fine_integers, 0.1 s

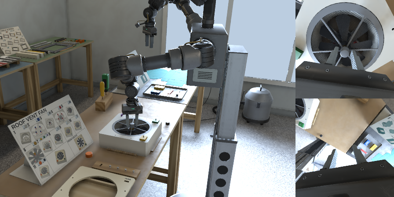R 401 -324 456, 0 0 -100, 61 -79 0, 48. L 418 135 100, 0 0 -100, 94 35 0, 38. Base. Camera 120 1633 878, 13 -92 -38, -99 -15 3
40089,-32402,45605,-29739,-10110,26,4789,41761,13451,9967,-17897,-25796,-3,3817,0,0,0

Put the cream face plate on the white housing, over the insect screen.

40096,-32384,45617,-29741,-10111,26,4789,41811,13618,10905,-17894,-25809,-2,3817,1,0,2
